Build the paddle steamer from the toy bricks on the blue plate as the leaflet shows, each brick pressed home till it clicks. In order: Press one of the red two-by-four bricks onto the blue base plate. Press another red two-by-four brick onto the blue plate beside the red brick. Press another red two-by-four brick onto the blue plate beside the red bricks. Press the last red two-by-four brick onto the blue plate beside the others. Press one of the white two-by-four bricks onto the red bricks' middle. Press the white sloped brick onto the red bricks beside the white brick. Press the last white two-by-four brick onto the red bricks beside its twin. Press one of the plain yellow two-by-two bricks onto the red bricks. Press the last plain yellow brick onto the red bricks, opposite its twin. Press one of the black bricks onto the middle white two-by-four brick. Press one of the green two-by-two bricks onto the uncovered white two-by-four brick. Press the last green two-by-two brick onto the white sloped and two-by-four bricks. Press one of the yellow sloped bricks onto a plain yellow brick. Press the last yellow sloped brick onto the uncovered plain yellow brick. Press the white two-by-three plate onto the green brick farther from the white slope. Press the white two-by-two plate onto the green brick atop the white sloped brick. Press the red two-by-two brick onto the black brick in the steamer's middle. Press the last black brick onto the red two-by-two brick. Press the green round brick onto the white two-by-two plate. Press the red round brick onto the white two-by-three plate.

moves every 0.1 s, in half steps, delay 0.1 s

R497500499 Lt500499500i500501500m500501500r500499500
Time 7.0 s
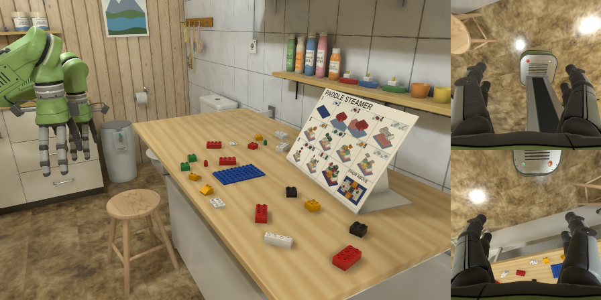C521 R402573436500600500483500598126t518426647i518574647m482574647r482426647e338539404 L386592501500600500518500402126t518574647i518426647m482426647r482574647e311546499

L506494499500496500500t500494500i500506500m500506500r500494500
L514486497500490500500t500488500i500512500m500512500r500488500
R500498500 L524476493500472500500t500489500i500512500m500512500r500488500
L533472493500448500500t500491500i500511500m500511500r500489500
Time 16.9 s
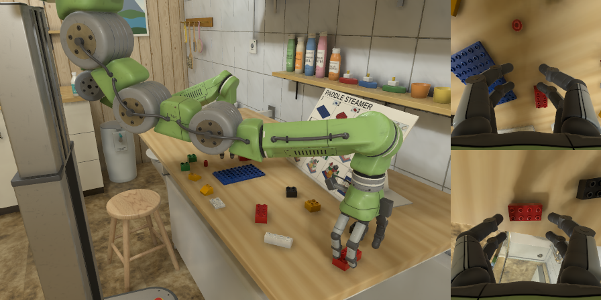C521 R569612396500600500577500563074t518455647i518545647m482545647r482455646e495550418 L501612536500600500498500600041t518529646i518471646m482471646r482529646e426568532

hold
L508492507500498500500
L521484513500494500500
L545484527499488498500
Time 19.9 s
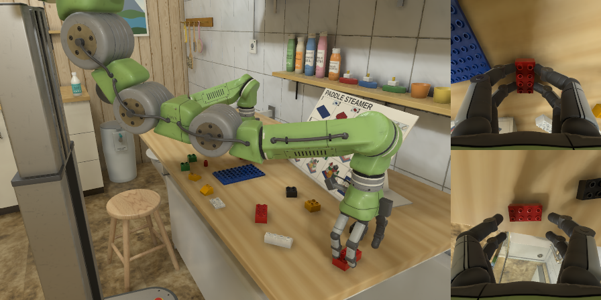C521 R569612396500600500577500563074t518455647i518545647m482545647r482455646e495552418 L519616546500600500482500598025t518519646i518478646m482479646r482519645e443566536

L452468419500482500500
L444478405500480500500
L445492403498480501500
L447502408498480501500
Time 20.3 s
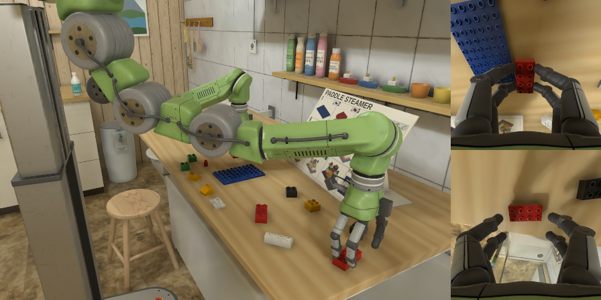C521 R569612396500600500577500563074t518455647i518545647m482545647r482455646e495552418 L511609531501600501471499596025t518519646i518478646m482479646r482519645e436567531

L456510424498484501500
L465516442498488501500
L476518463498492501500
L486518480
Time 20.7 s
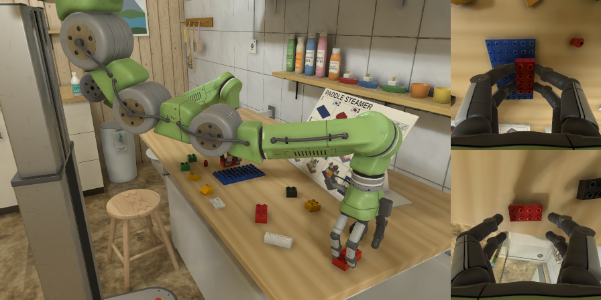C521 R569612396500600500577500563074t518455647i518545647m482545647r482455646e495552418 L502611514501600501460500591025t518519646i518478646m482479646r482519645e429570527

hold
L496504500498500501500
hold
hold
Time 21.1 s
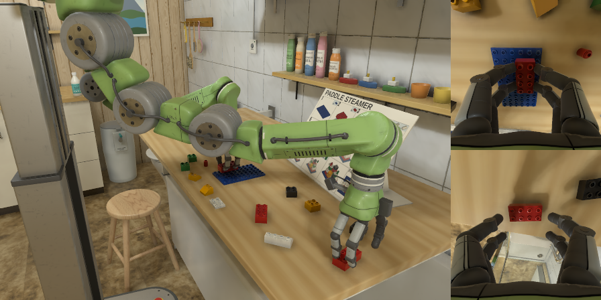C521 R569612396500600500577500563074t518455647i518545647m482545647r482455646e495552418 L501613512500600500458500591025t518519646i518478646m482479646r482519645e428572526

L498502501
L501506502498500501500
L501508502
L498510501
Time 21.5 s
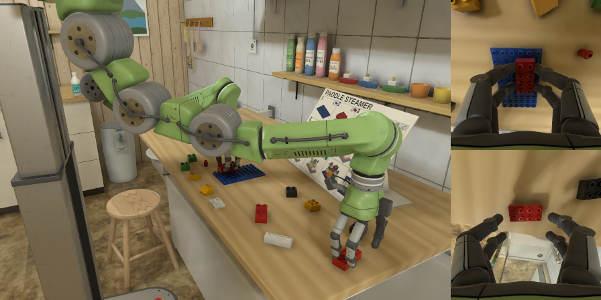C521 R569612396500600500577500563074t518455647i518545647m482545647r482455646e495552418 L501614512500600500458500591025t518519646i518478646m482479646r482519645e428572527

L497508502
L498508501
L498508501
L497508502
